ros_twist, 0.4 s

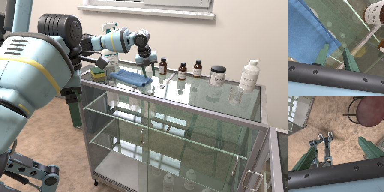R 360 -319 1148, 0 1 -100, 0 -100 -1, 110. L 725 156 1002, 22 5 -97, 94 -28 20, 38. Camera 406 -809 1453, 25 83 -50, 96 -28 0

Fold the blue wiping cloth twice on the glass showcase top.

right_twist: {linear: {x: 0.000, y: 0.000, z: 0.000}, angular: {x: 0.00, y: 0.00, z: 0.00}}
right_gripper: {position: 0.110}
left_twist: {linear: {x: 0.004, y: 0.003, z: -0.045}, angular: {x: -0.02, y: -0.02, z: 0.13}}
left_gripper: {position: 0.030}
